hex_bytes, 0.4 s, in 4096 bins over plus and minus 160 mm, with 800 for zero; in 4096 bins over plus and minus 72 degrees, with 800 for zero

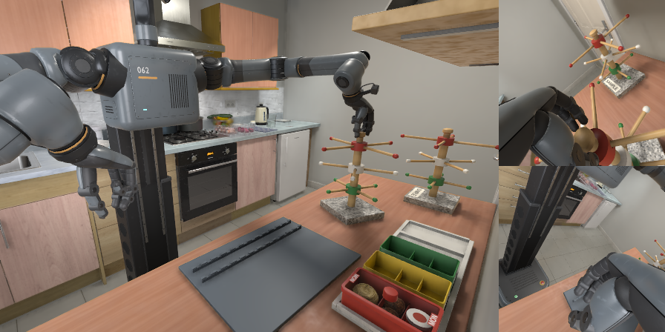R -264 216 437, 0 100 0, 29 0 96, 22, tips 17 28 123, 25 67 125, 6 66 125, -13 40 66. L 404 153 903, 2 100 2, -75 3 -66, 42, tips 17 -17 124, 26 -76 124, 6 -76 125, -13 -40 66. Base. Camera 474, 0 30 95, 100 0 0

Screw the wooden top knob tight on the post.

800800800800800800C578008008008008008008008008008008008007FE7F380080580160E8EF800800800800800800800800800800800800800800800
